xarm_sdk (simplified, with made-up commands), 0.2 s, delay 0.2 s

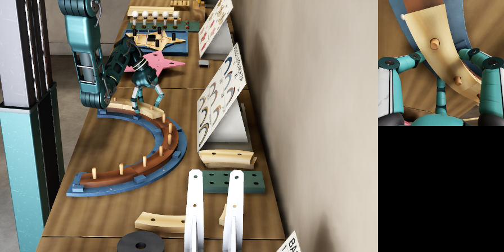R 203 310 898, 0 -1 -100, -100 -4 0, 64, tips 0 -39 152, 38 22 152, -33 19 152. Base. Camera 635 -1575 1788, -12 88 -45, 99 15 2
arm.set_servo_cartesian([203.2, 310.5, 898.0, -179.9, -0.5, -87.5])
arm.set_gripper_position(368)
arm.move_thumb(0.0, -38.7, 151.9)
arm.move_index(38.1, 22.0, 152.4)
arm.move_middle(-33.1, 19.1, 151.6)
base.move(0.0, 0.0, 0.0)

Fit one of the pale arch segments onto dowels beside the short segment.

arm.set_servo_cartesian([203.3, 309.3, 899.4, -179.9, -0.6, -87.5])
arm.set_gripper_position(406)
arm.move_thumb(0.0, -42.8, 151.9)
arm.move_index(41.2, 23.7, 152.4)
arm.move_middle(-36.9, 21.6, 151.6)
base.move(-0.1, 0.0, 0.0)
